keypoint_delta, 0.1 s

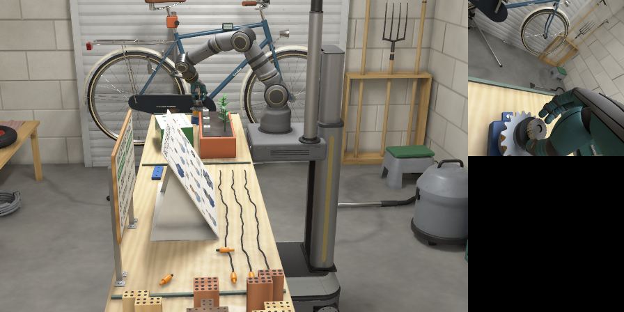R -163 658 2556, 0 100 0, 65 0 76, 34, tips 13 16 105, 20 63 106, 6 63 105. Base. Camera 766, 0 34 94, 100 0 0

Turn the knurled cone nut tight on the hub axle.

R500499500527499492473499508t500500500i500501500m500501500 B500500500
